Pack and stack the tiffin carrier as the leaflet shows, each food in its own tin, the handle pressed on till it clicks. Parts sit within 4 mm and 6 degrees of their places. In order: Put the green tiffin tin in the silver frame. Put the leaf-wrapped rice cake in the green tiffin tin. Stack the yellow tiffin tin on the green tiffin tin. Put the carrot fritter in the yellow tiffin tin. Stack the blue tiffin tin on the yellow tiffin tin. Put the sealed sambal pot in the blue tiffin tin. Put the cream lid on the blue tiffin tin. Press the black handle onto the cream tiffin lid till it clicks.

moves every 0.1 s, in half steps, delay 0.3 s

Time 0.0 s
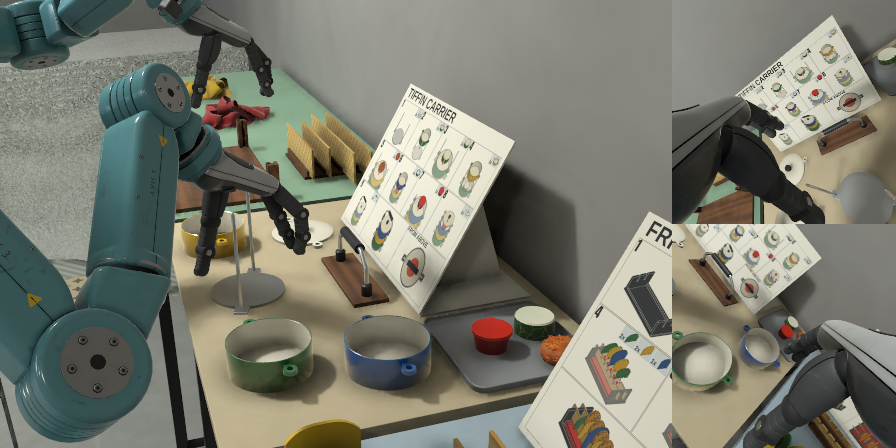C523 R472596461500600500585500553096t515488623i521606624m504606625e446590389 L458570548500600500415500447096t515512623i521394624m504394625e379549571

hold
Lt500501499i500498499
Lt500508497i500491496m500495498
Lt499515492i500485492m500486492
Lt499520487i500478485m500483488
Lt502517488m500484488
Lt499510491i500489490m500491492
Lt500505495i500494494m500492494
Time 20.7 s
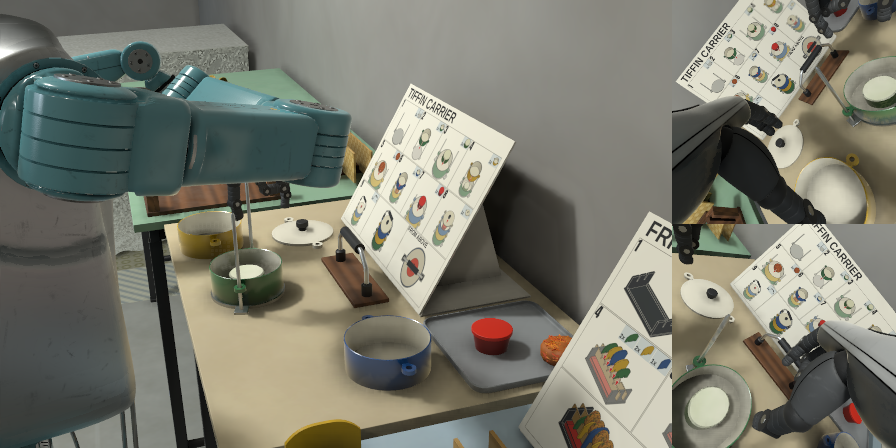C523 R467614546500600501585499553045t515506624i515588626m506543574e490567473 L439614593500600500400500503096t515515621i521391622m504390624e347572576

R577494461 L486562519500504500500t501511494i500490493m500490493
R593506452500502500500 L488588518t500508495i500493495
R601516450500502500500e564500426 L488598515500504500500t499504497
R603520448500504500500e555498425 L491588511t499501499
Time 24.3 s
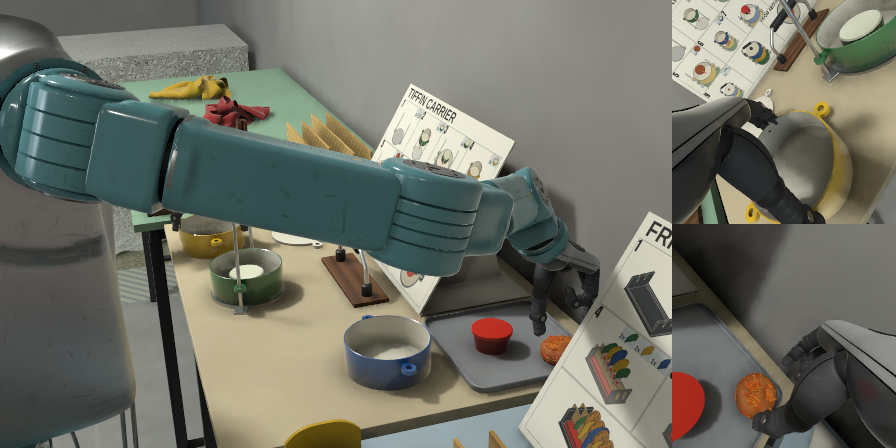C523 R573637490500600500590500544045t515505624i515588626m506543574e518568417 L436644598500600500400500506096t515516620i521386619m504387620e349582572

L503406493500502500500
L506392487500504500500
L510390479499504498500
L517396467500506500500
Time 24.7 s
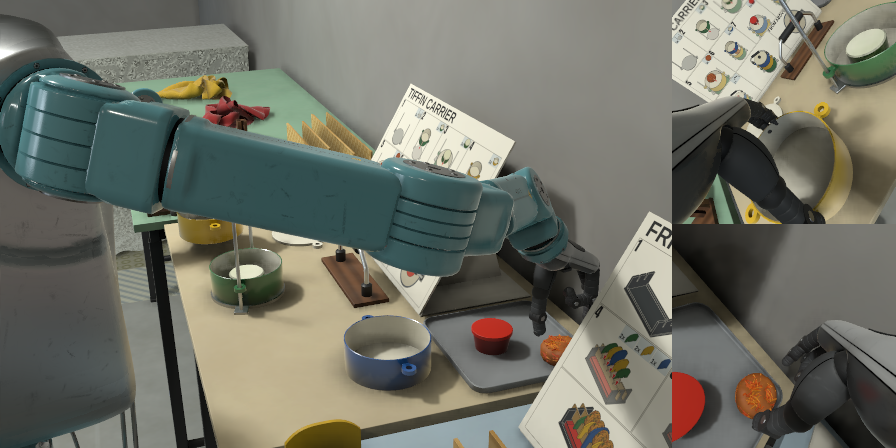C523 R573637490500600500590500544045t515505624i515588626m506543574e518568417 L436634597500600500400500507096t515516620i521387619m504388620e347579573

L522402454500508500500
L528412441498512501500
L534424429498514501500
L540444416500516500500e541494511
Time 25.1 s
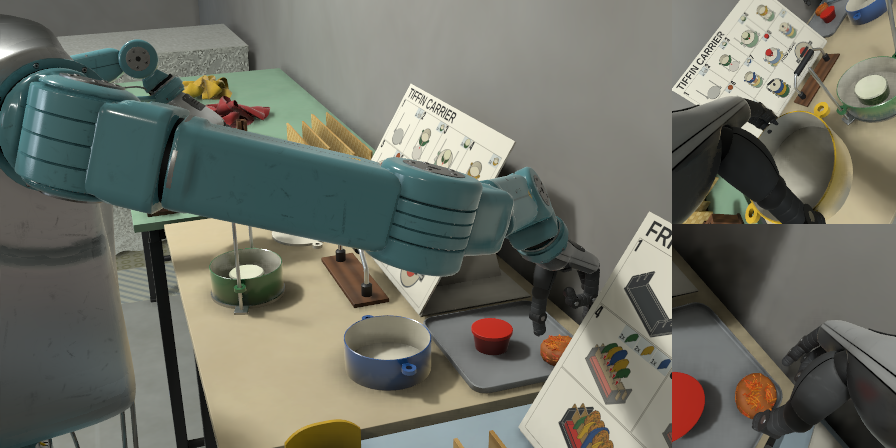C523 R573637490500600500590500544045t515505624i515588626m506543574e518568417 L438611592500600501401500510096t515516620i521387619m504388620e347572576

L543462406499518498500
L545480402499520498500
L547494401498520501500
L544502411500518500500t499488503i499513505m501504502
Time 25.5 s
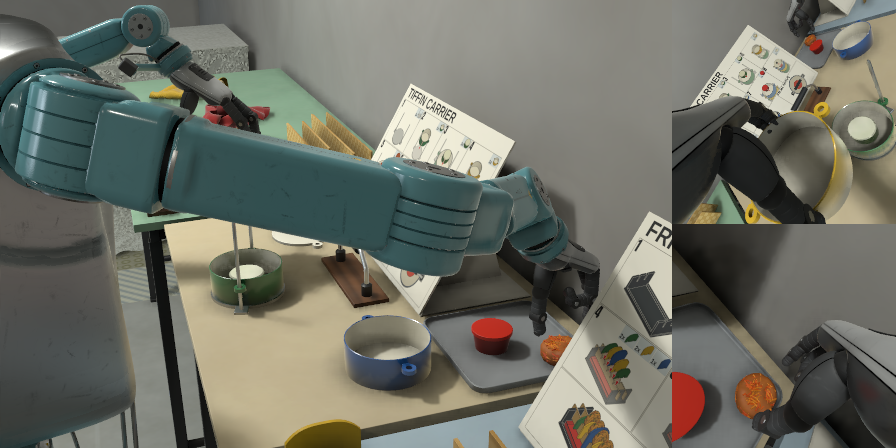C523 R573637490500600500590500544045t515505624i515588626m506543574e518568417 L446597576500600501402500521096t515516620i521387619m504388620e354570578

L536506423499514498500
L523506448499510498500
L513504469
L507502486500504500500
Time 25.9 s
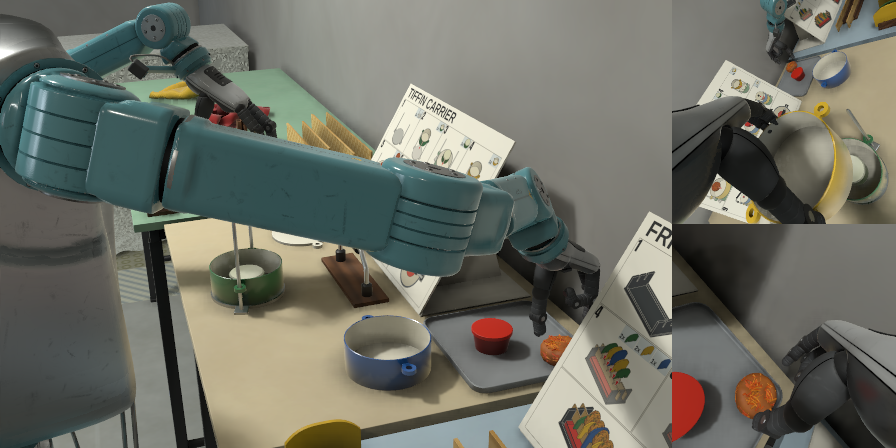C523 R573637490500600500590500544045t515505624i515588626m506543574e518568417 L455596556500600501406500534096t515516620i521387619m504388621e366573579

L504502492
hold
hold
L500498500
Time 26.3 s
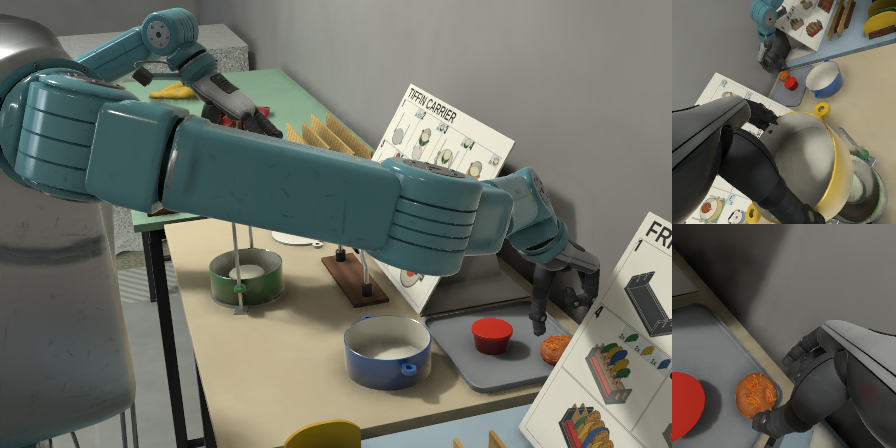C523 R573637490500600500590500544045t515505624i515588626m506543574e518568417 L458597550500600500407500538096t515516620i521387620m504388621e372575578

hold
R500502500 L500502500
R500510500 L497526499499500498500
R498518501 L496552501
R498524501 L496558501
R500528500 L497548499
R500530500 L499538498
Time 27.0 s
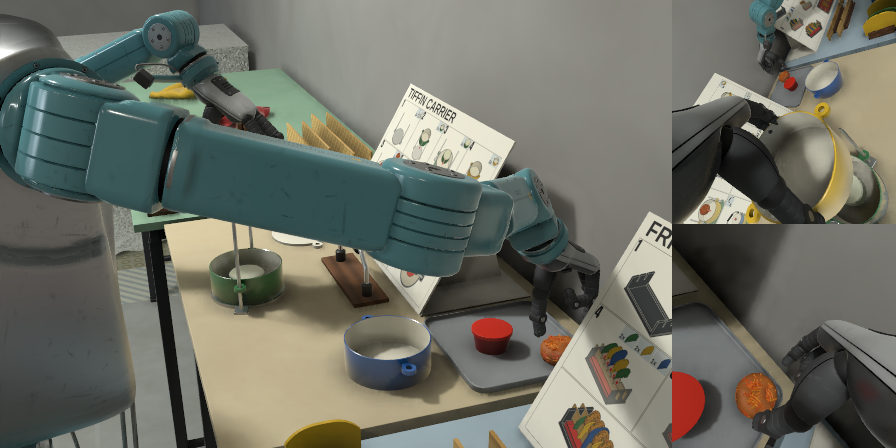C523 R573638490500600500590500544045t515505624i515588626m506543574e517569417 L458599550500600500407500538096t515516620i521387619m504388621e371576577

R500530500 L500532500
R500524500 L500544500
R500518500 L502558499
L502572499
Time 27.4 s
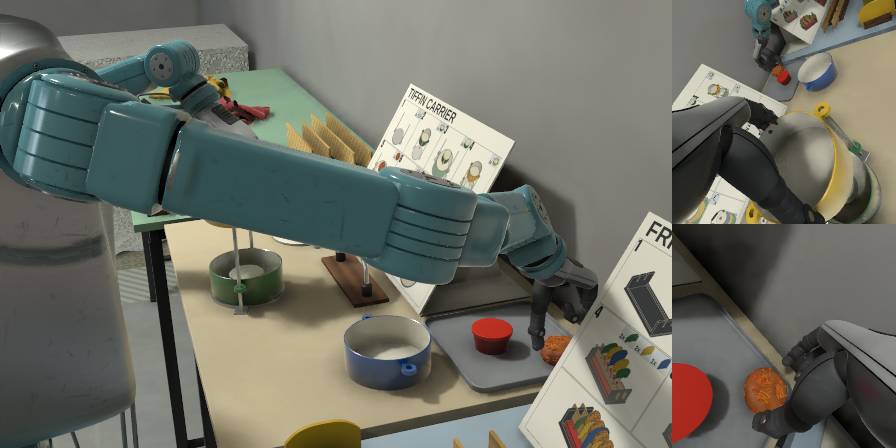C523 R573644490500600500590500544045t515505624i515588626m506543574e516572419 L457610550501600500407501538096t515516620i521387619m504388621e368580575

R500504500 L500574500
L497558499
L498536501
L500516500
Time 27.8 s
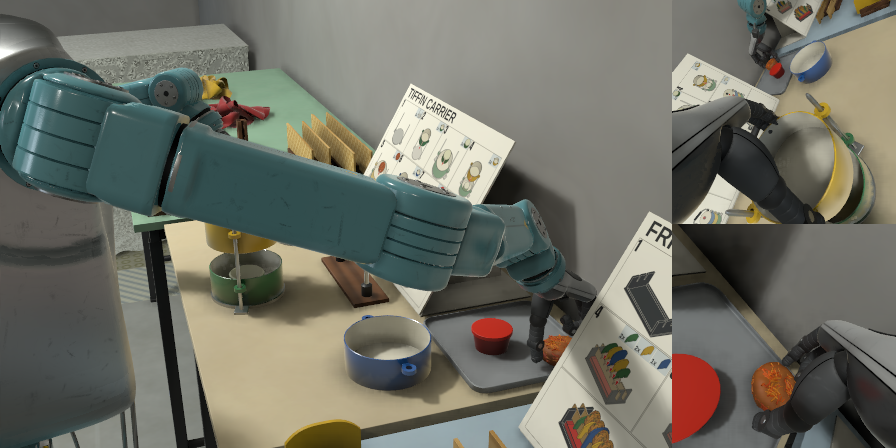C523 R573648490500600500590500544045t515505624i515588626m506543574e516574420 L458622550501600500407501538096t515516620i521387619m504388621e366585573

hold
hold
R500502500t500503500i500499499 Lt500491502i499510503m500503500
R500504500t500508500i500494499 Lt500497501i500503501m500501500
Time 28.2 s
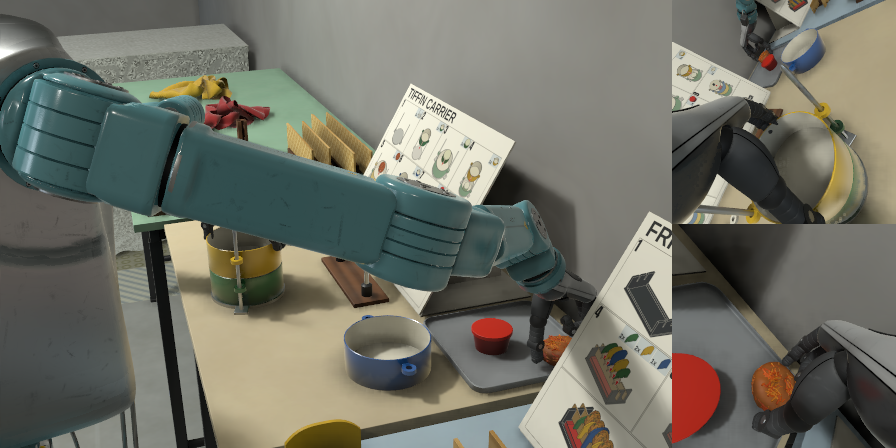C523 R573648490500600500590500544045t515505624i515588626m506543574e516574420 L457631550501600500407501538096t515516620i521387619m504388621e365588571

Rt500511500i500489500 L500498500t500501500i500499500m500499500
Rt500503500i500496500 L500494500t500502499i500499499m500499499
Rt501505500i501493500m500500498 L501476502t500502499i500499499m500498499
Rm500500497 L503456505499498498500t499502498i500498498m500498498
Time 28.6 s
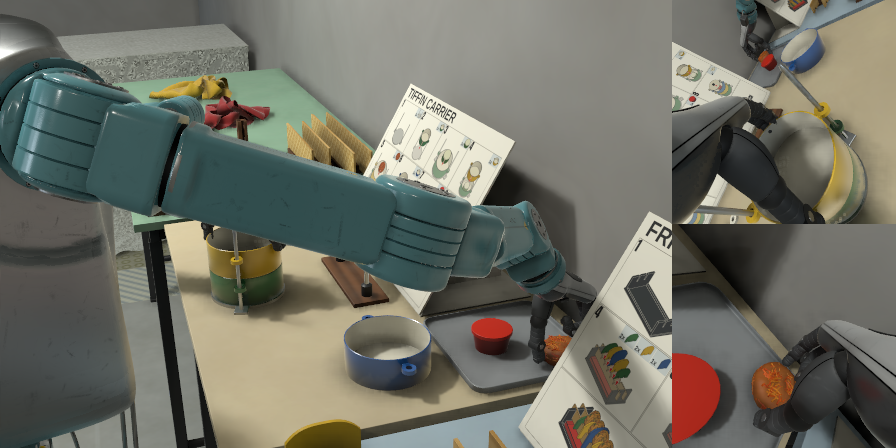C523 R573648490500600500590499544040t515510624i515586625m506543574e516574420 L457631550501600500407501538096t515516620i521386619m504387621e365588571

Rt500504500m500500497 L511442524500492500500t502506497i500495497m500495497
R499500498m500500497 L520438544498486501500t500506497i500497498
R497486499m500500497 L528442563498482501500t498505498i500498499m500496498
R494464502m500500497 L533452574501478502500t499503498
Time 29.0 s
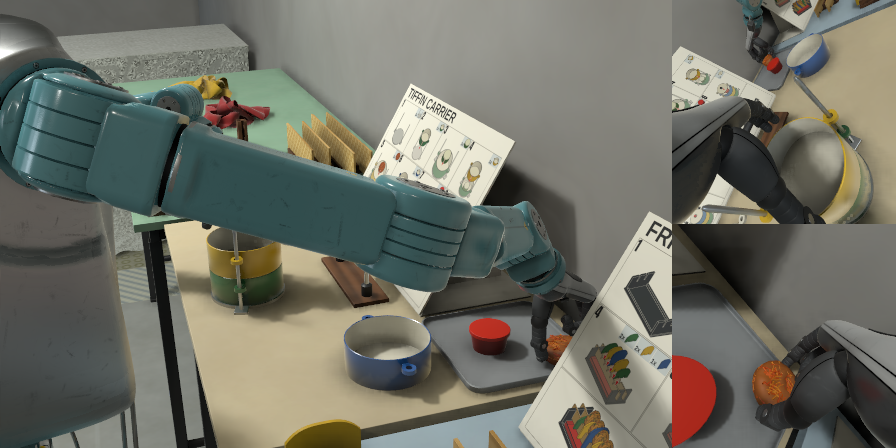C523 R573648490501600500590499544035t516514624i515583625m506543572e516574420 L458624550501600499407501537096t514519618i522384617m504385619e365587572

R477436516t501507499i500492500m500500497 L534456580501476502500
R456422524t501509499i500491500m500500497e512462482 L537460581500474500500
R432426535500498500500t501510499i500490499e511462488 L535464582502474499500
R418440543t501511499i501489499m500501497 L535466578502476499500
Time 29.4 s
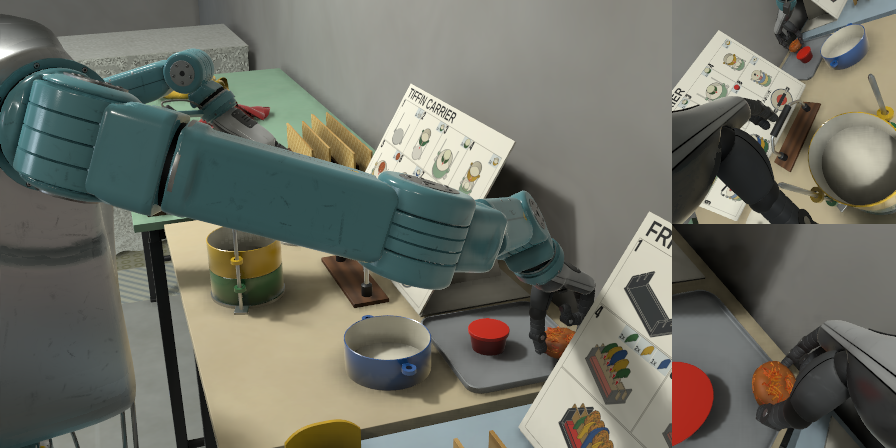C523 R572645490500600500590500544034t515514625i516582625m506543569e516572419 L463614562500600499403500525096t514525616i522381616m504381617e370581575

R408452547499498503500t501511499i501489499 L528472563503480501500
R406456550499496503500t501511499m500501498 L520480544503486501500
R403464550m500501498 L509490525
R402470551500498500500 L504498509500498500500
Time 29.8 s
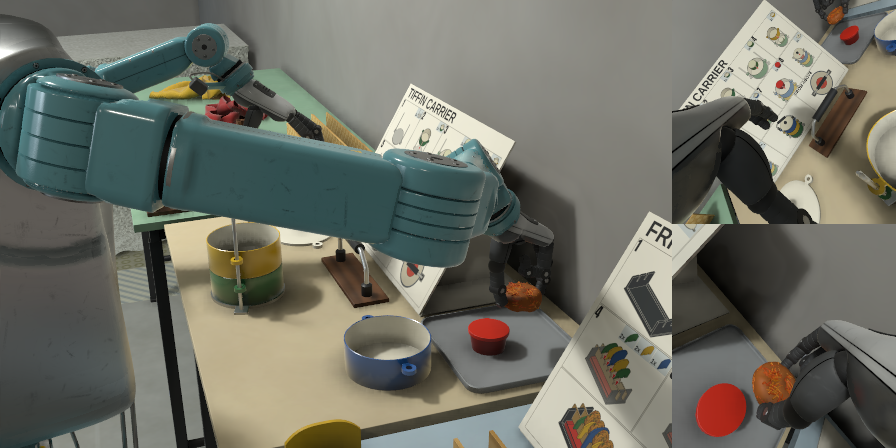C523 R557629498501600500589499545032t516515624i515580625m506544565e518566416 L471605581500600499400500505096t515526615i522381616m504380617e378577576

R400472552500498500500e496496548
R400474552500496500500e494492557 L499500498
R402476551t500511499i500489499 Le495494503
R402478551498498501500
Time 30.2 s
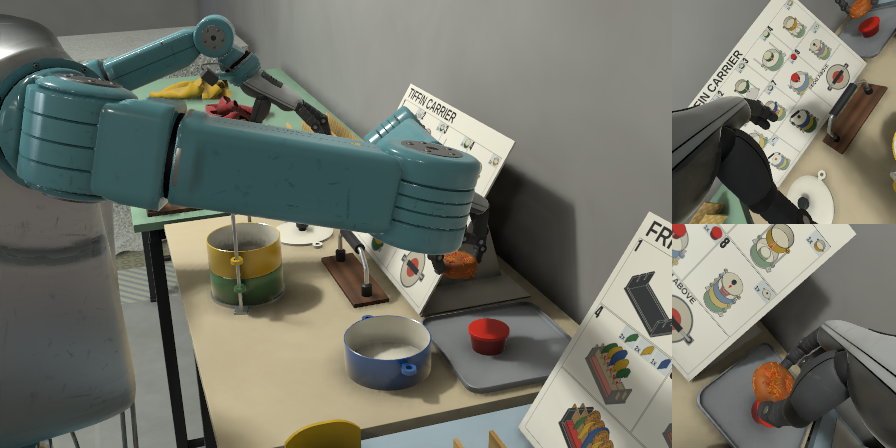C523 R537621509500600500588500547030t516517624i515578625m506545563e518565422 L473603586500600500400500501096t515526615i522381616m504380617e382575576

R400476552498496501500
R400476552t501508499i501492499
R400478552t501506499i501494499
R402478551500498500500t500504499i501496499m500499502e463494578
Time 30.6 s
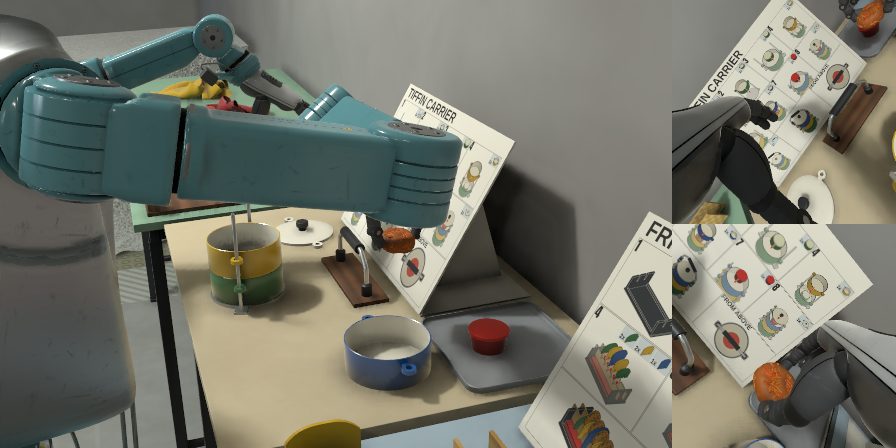C523 R516616520500600500587500549029t515518625i515577625m506545563e516565435 L473603586500600500400500501096t515526615i522381616m504380617e381574577

R402478551501496502500t500503500i500497500m500499503e457490577
R401476549501496502500t500502500i500498500m500499504e452490575
R399476550500496500500t500505500i500496500e443492577
R400476552e437486575
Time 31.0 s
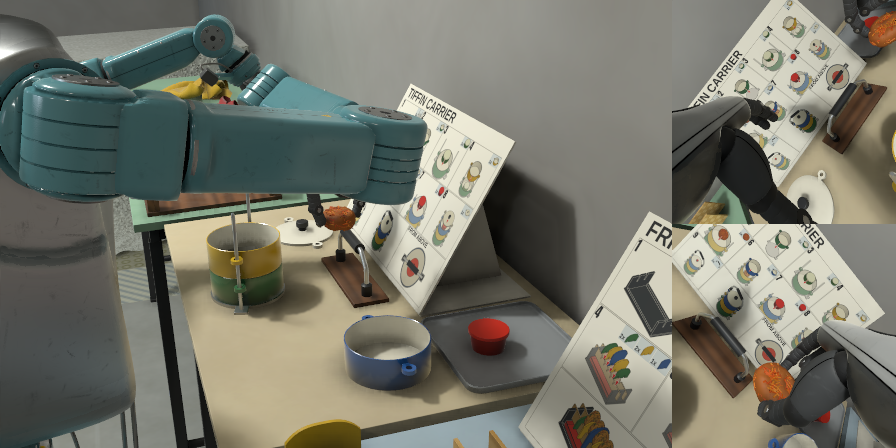C523 R497612529500600500586500550029t516518624i515577625m506545563e509565451 L473603585500600500400500501096t515526615i522381616m504380617e381574577

R400478552500498500500t500506499e433468573
R405478549500498500500t500504499e432464567
R421480540m500500501e441472549
R441486530501498502500e454470535
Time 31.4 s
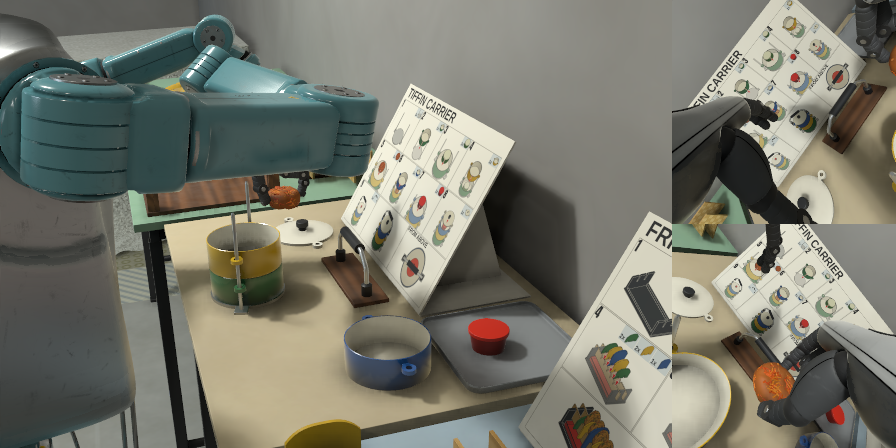C523 R473607542500600500585500552029t515517625i515578625m506544567e498562468 L473604585500600500400500501096t515526615i522381616m504380617e381574577

R468492517t500506499i501494499e476476518
Rt500508499i501492499m500500499
Rt500509499m500500498
R502500499i501491499m500500497
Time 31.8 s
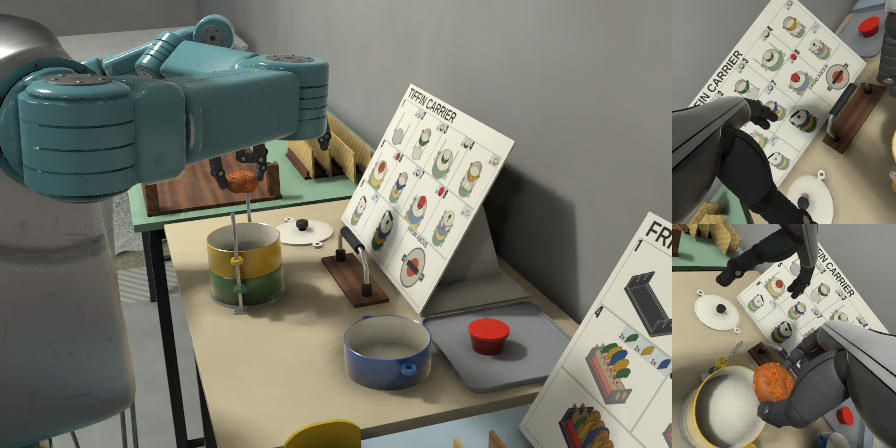C523 R458603550500600500585500553029t515517624i515578625m506544568e485555479 L473603585500600500400500501096t515526615i522381616m504380617e381574577

R500504500t501509499m500500497
R500522500t501508499i501492499
R502544499t501507499m500501498
R502564499i501493499m500501500
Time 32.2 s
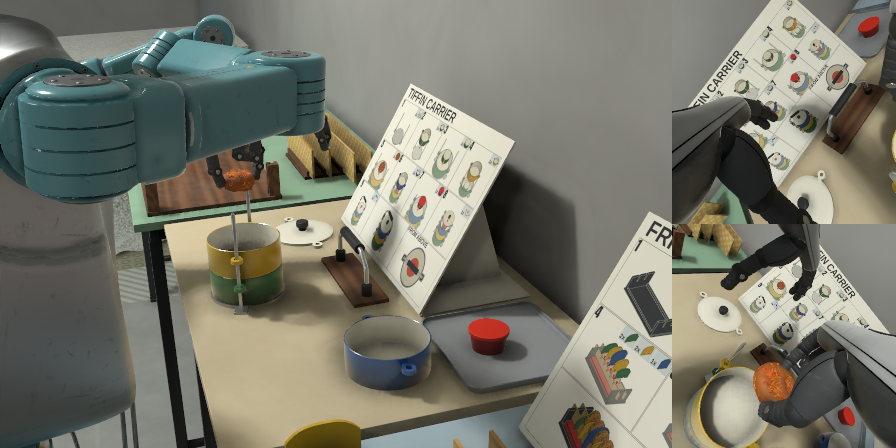C523 R458603550500600500584500554028t515518624i515577625m506544566e484554480 L473603585500600500400500501096t515526615i522381616m504380617e381574577

R502578499t500506500i500494500
R500584500501498497500m500500501e487568492
R500584500e483582485
R499576498500500500500t501505499i501495499m500499501e479578483
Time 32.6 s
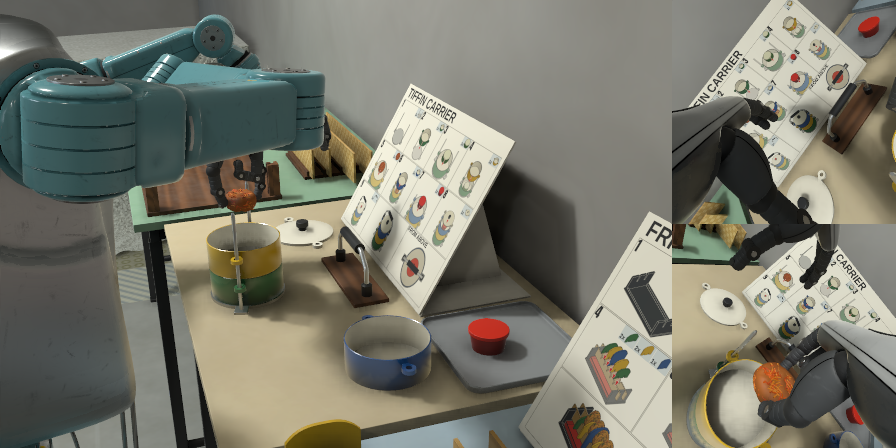C523 R458613550499600500585500553029t515518624i515577625m506545564e484559479 L473603585500600500400500501096t515526615i522381616m504380617e381574577

R502562499t501504499i501497499m500499502e483558485
R500544500t501503499m500499503e488538489
R500528500m500500504e491524494
R500512500t500507500i500494500
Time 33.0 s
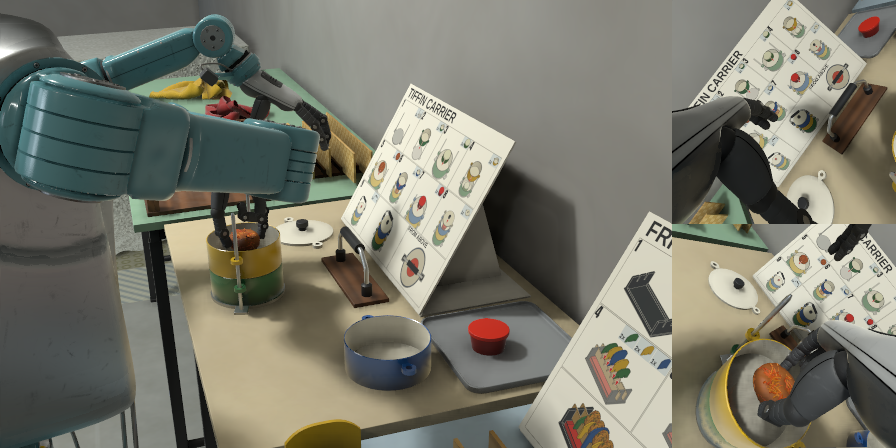C523 R458630550500600500584500554029t515517625i515577625m506544565e480574477 L473603585500600500400500501096t515526615i522381616m504380617e381574577

Rt500511499i500490499m500500499
Rt501512499i501489499m500500497
Rt501510499i501490499
Rt501506499i501493499
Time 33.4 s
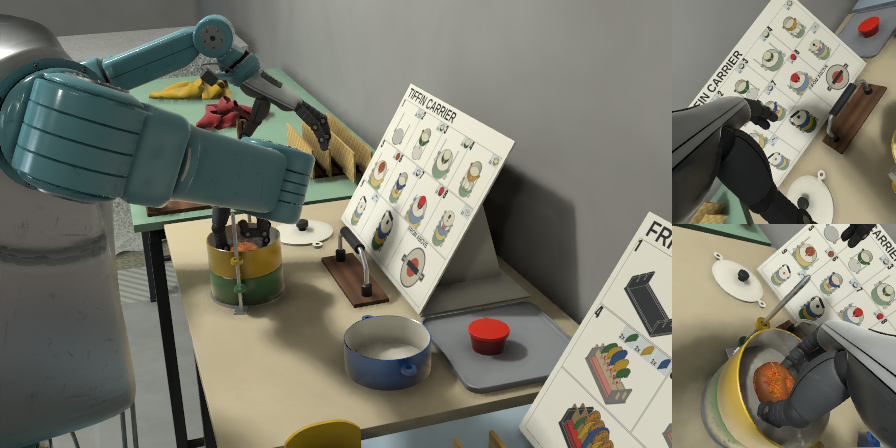C523 R458635550500600500584500554029t515517624i515578625m506544569e478579475 L473603585500600500400500501096t515526615i522381616m504380617e381574577

Rt500502500i500498500m500500501
R500500500t500499500i500501500m500500502
Rt500499500i500502500
Rt500498500i500502500
Rt500497500i500503500
Rt500493500i500506500m500500501
Rt500490500i500509500m500500504
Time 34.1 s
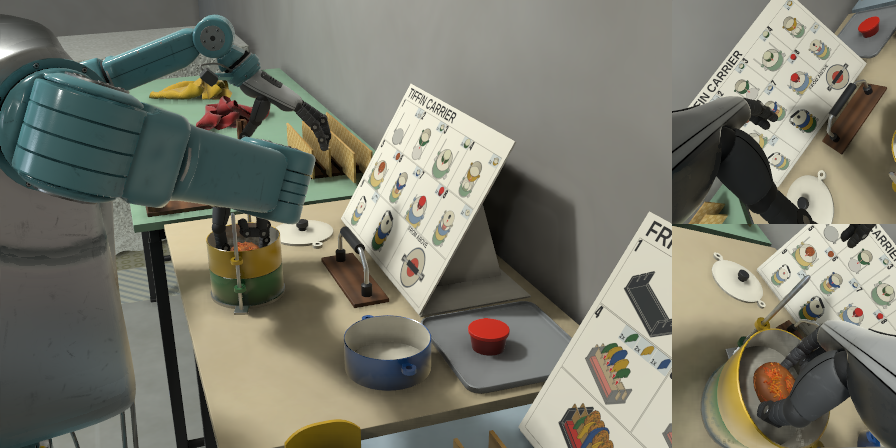C523 R458635550500600500584500554030t515517625i515578625m506544567e478579475 L473603585500600500400500501096t515526615i522381616m504380617e381574577

R500496500t500493500i500506500m500500505
R500472500m500500505
R502444499
R508418494
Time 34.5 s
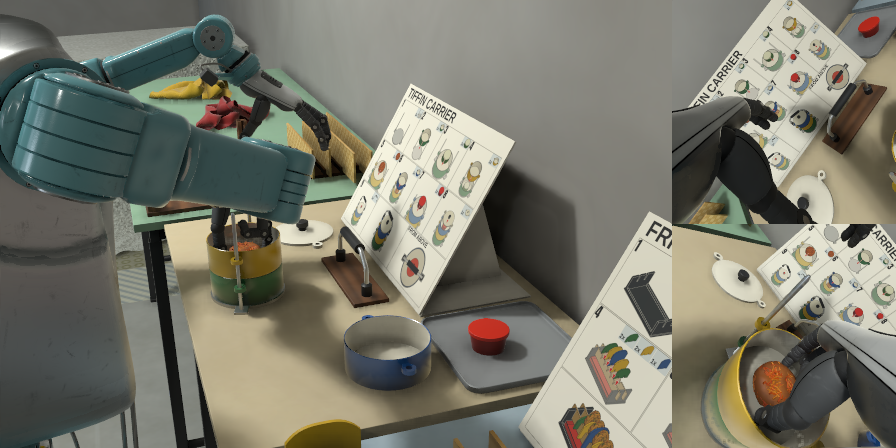C523 R458635550500600500584500554039t515510625i515585625m506544569e478579475 L473603585500600500400500501096t515526615i522381616m504380617e381574577

R521404488m500500501e537444502
R542408477e559420492
R562420463e572422474
R578436455e575446455
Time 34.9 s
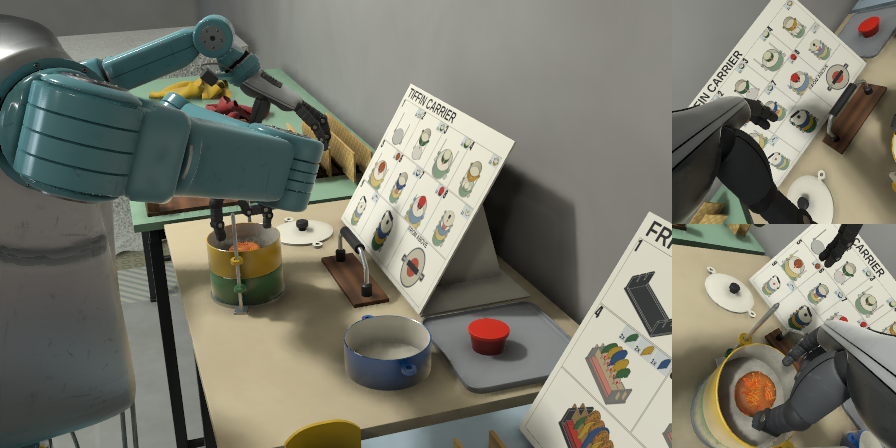C523 R459622549500600500584500554044t515506625i515587625m506544574e481575476 L473603585500600500400500501096t515526615i522381616m504380617e381574577

R587450450e572466442 L502498496
R590460447 L511494476
R592466446 L522492450
R594470447 L533502423
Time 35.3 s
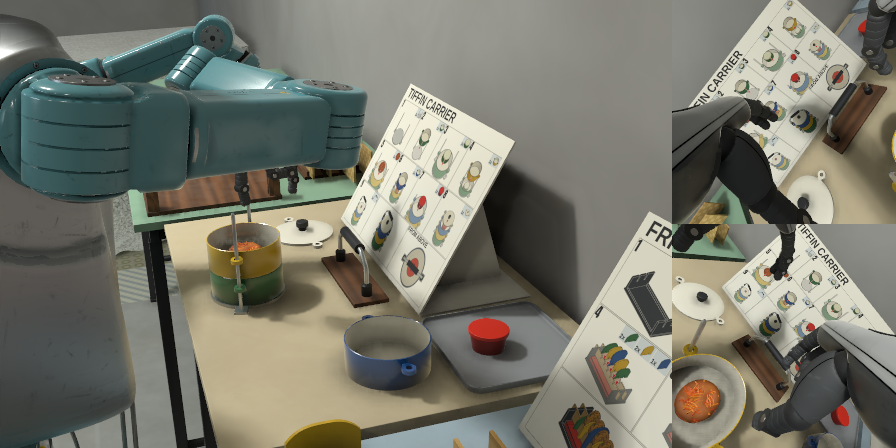C523 R473606541500600501584499554044t515506625i515587625m506544574e495561471 L473603585500600500400500501096t515526615i522381616m504380617e381574577

R593474445e552482420 L539516407
R595478444e545482420 L542526400
R595480444e540484416 L542530400
R596480446 L542532400
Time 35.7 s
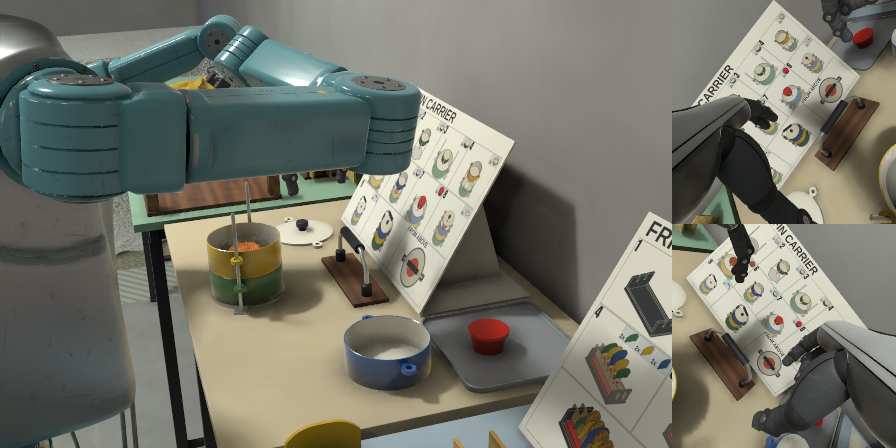C523 R492599529500600500584500554044t515506625i515587625m506544574e508558455 L478603573500600500400500501096t515526615i522381616m504380617e385575575

R594480447 L542534400
R595480444 L542536400
R595480444 L541536403
R595480444 L541536403
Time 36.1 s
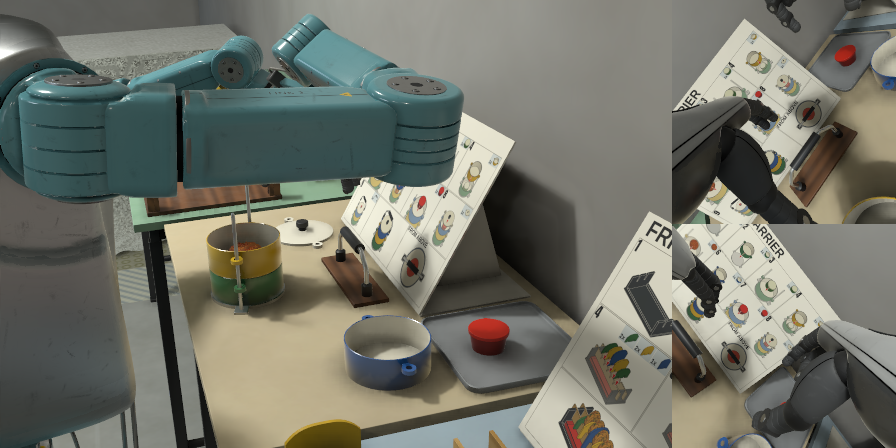C523 R510595519500600500584500554044t515506625i515587625m506544574e517554438 L486609555500600500400500501096t515526615i522381616m504380617e394580570

R595480444 L541536403
R593482445 L540536401
R590482447 L540536401
R575484455 L541538403502498499500e549510436
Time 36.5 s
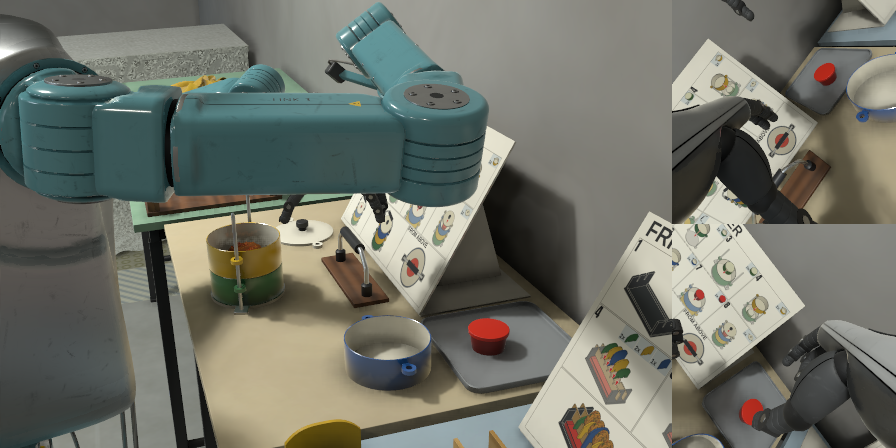C523 R532590506500600500584500554044t515506625i515587625m506544574e520553421 L496617531499600500400499501096t515526615i522381616m504380617e405586560

R555488468 L541536403e549504436
R529494483 L540534401499500498500e550488442
L538534405e552472448
L533528423e546464457
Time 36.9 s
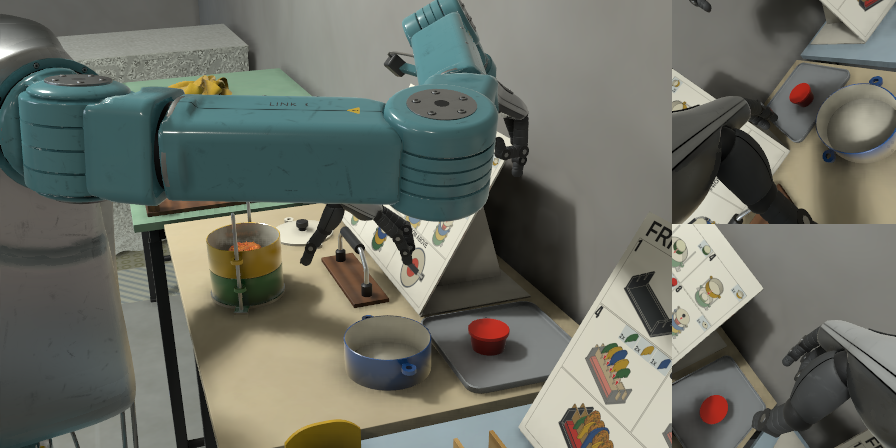C523 R548587496500600500584500554044t515506625i515587625m506544574e520552411 L503624513499600500400499500096t515526615i522381616m504380617e416589547

R500500500 L524522443e537466466
L513512469e519480482
hold
hold
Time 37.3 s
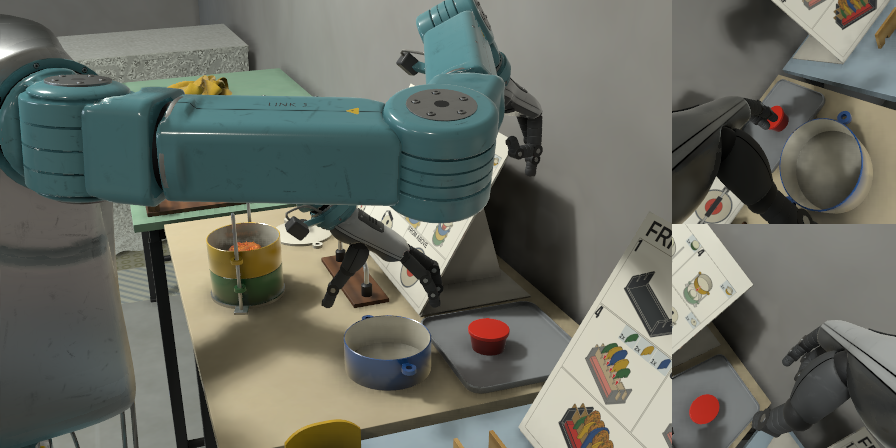C523 R552586494500600500584500554044t515506625i515587625m506544574e520551409 L511631493500600500400500500096t515526615i522381616m504380617e427584535

hold
L500522500
L500544500
L499554498
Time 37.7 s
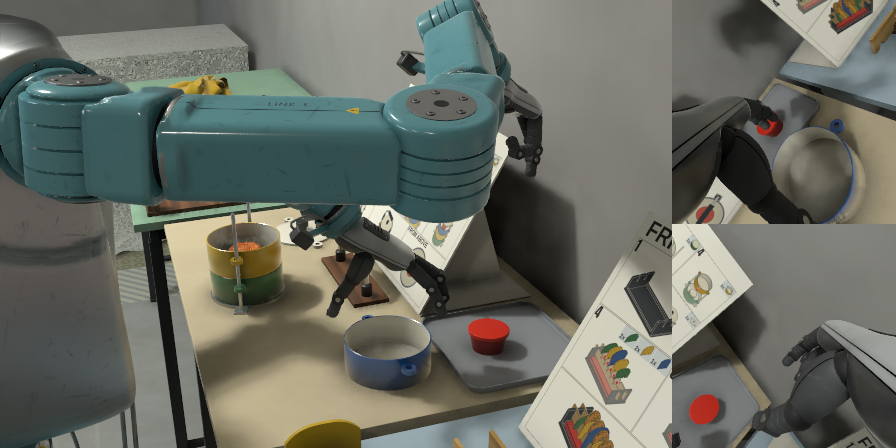C523 R552586494500600500584500554044t515506625i515587625m506544574e520551409 L513633489500600500400500500096t515526615i522381616m504380617e429582533

L499548498
L500530500500498500500
hold
hold
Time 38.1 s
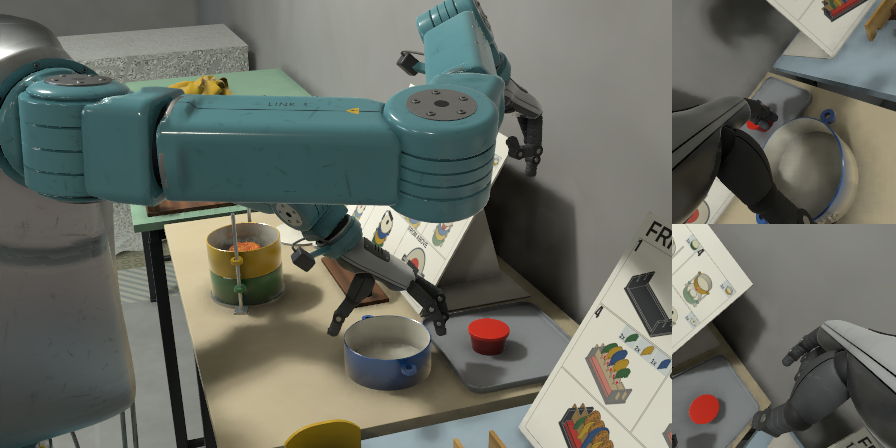C523 R552586494500600500584500554044t515506625i515587625m506544574e520551409 L513642489500600500400500500096t515526615i522381616m504380617e428585531

hold
Rt500499500 Lt501496503i500506504m500505504
L500502500500502500500t501490507i500510507m500510507
Lt500495503i500503501m500501500
Lt500502498i500503501m500502501
Lt500502498i500504502m500502501
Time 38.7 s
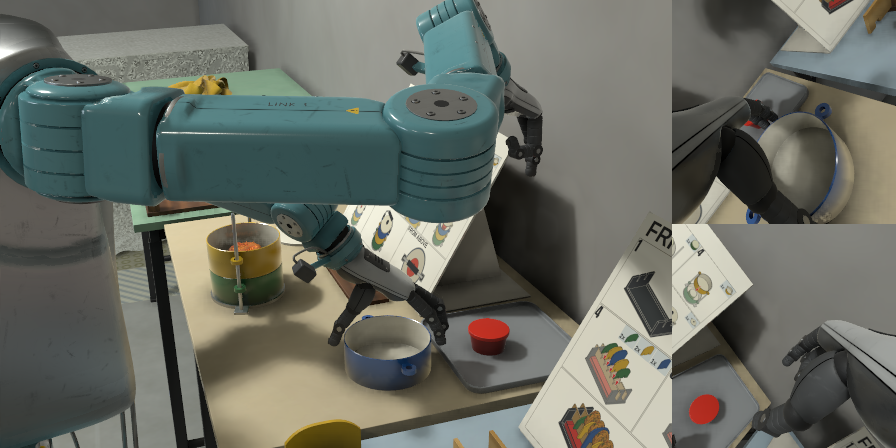C523 R552586494500600500584500554045t515506625i515587625m506544574e520551409 L513644489500600500400500499096t515525615i522382616m504381617e428586530

Lt500484507i499510505m500505503
Lt500476509i499514505m500507502
L500498500t500471509i499517505m500507501
L501488502t501475507i499514504m500505500
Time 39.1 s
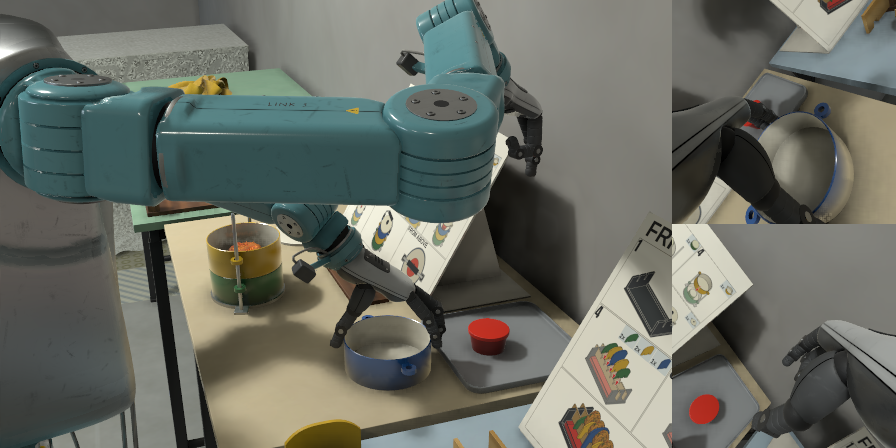C523 R552586494500600500584500554045t515506625i515587625m506544574e520551409 L513644489500600500400500500096t515523617i522386620m504386621e428586530

R501504502 L498468504t501481506i499511504m500503501
R499512506500502500500 L490440514501502497500t501486505i499509504m500502501e502466542
R496526508500504500500 L476420526502504499500t500487504i500510503m500504501e500448565
R497554509500506500500 L463418542500508500500t500491501i500506501e484452578
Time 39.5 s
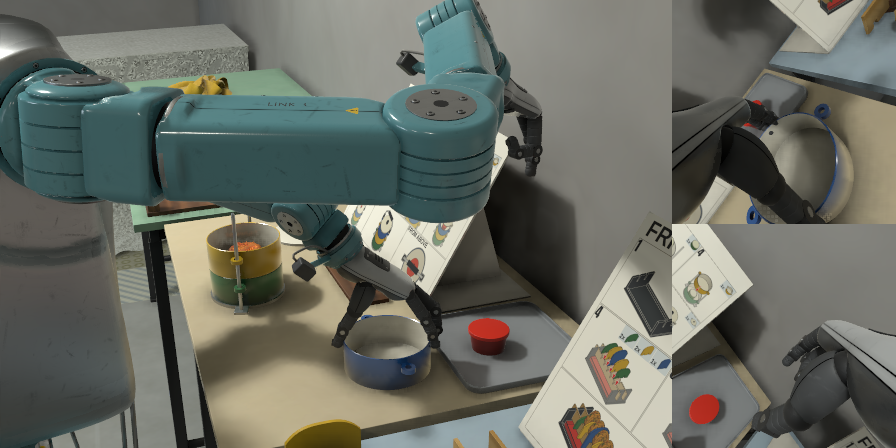C523 R552586494500600500584500554045t515506625i515587625m506544574e520551409 L513644489499600500400499500096t515520620i522388621m504390622e428586530

R497580509500506500500 L452424551498510501500t500510497i500494498m500499501e471464582
R497576507500506500500 L456440546498510501500t500512496
R499542503 L476470526i500492498
hold
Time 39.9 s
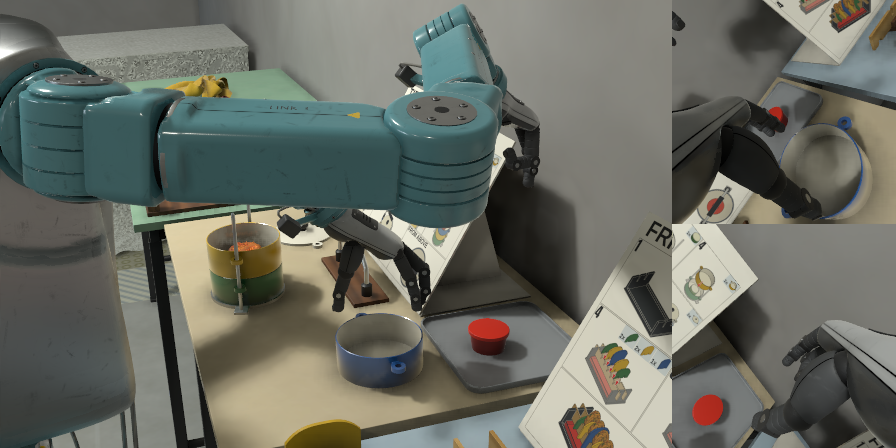C523 R552592495500600500586500552045t515506625i515587625m506544574e520554410 L508628494501600500400501503092t515503625i521400625m504393623e427578542

L500500500501500502500
hold
hold
R503484491500496500500 L508500487t500504498i500496497m500496497
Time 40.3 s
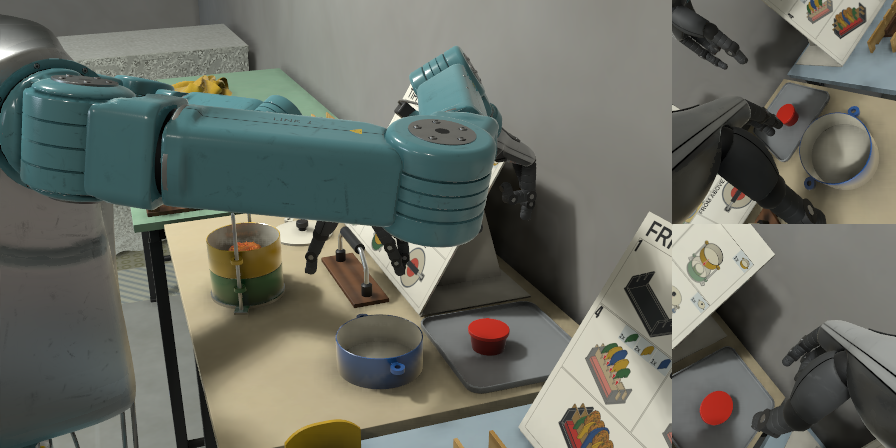C523 R552602496500600500587500549045t515506625i515587625m506544574e520558411 L503621501500600500400500507096t515515621i521391623m504391624e423575551

R506474479500490500500 L517504474500498500500t500509495i500490493m500490493
R512488463500482500500 L526534463t502511494i500490493m500490493
R514512452500478500500 L529568461500496500500t500508495i500492495
R514524452500480500500 L526584466t499504497
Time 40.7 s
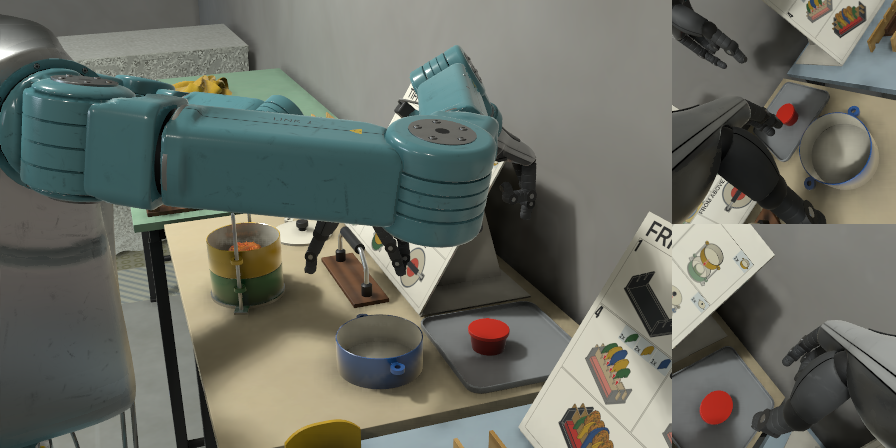C523 R552601496500600500586500550045t515506625i515587625m506544574e520557410 L503621500500600500400500507096t515516621i521391622m504390624e424575550

R512524463500484500500 L518580473
R505516482500490500500 L509568484
R501506494 L504554495e499518481
L500532500
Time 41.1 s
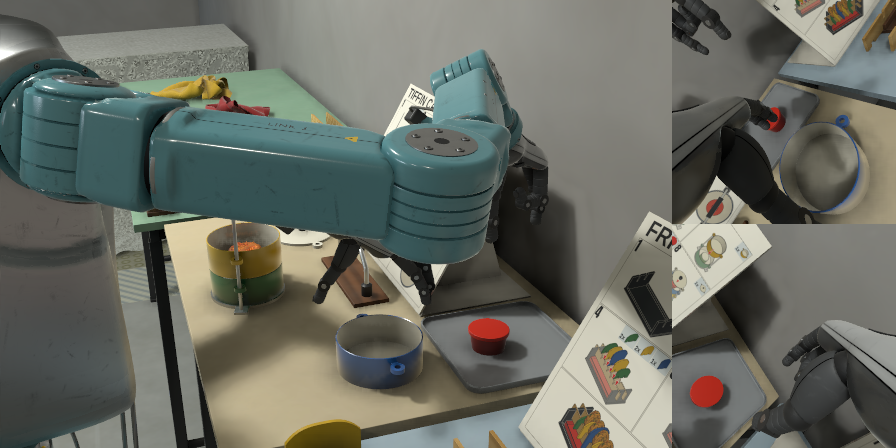C523 R554601487500600500579500562045t515506625i515587625m506544574e518557400 L509632492499600500400499505096t516526615i521381616m504380617e427580540

hold
hold
hold
L500502500t500496503i500506504m500505504
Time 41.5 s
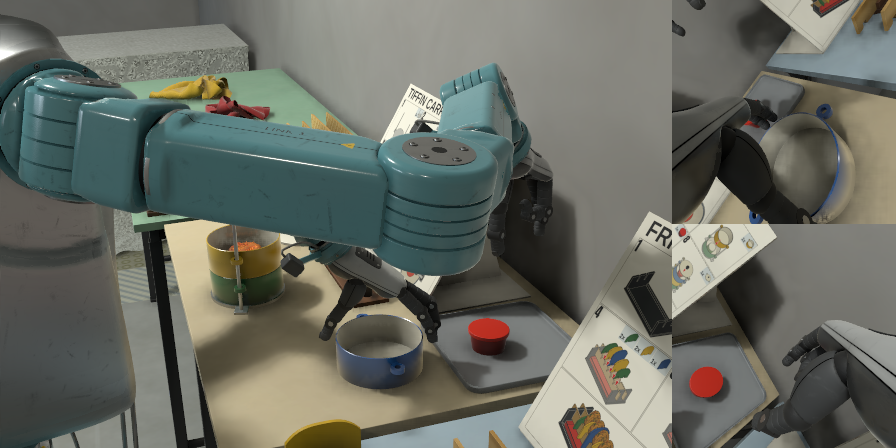C523 R555603484500600500576500565045t515506625i515587625m506544574e518558397 L510643490500600500400500505096t515526615i521380615m504380617e428584535

L502504499t500489507i500511507m500510507
Lt500494504i500503501m500501500
Lt500501499i500502501m500501501
Lt501504497m500504502
Lt501497500i500506503m500505502
